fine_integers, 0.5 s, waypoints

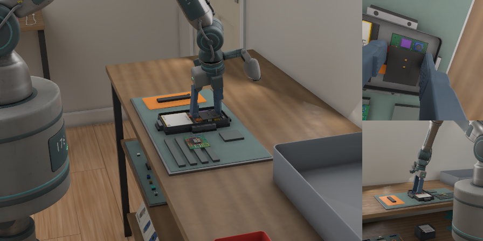R 552 300 43, 4 23 -97, 95 29 11, 55. Base. Camera 574 -1356 706, -7 92 -39, 100 6 -4
55218,30046,4293,-17776,-24423,-3221,5541,0,0,0

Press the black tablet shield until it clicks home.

54197,29119,5319,-18132,-24805,-2010,5541,0,12,0
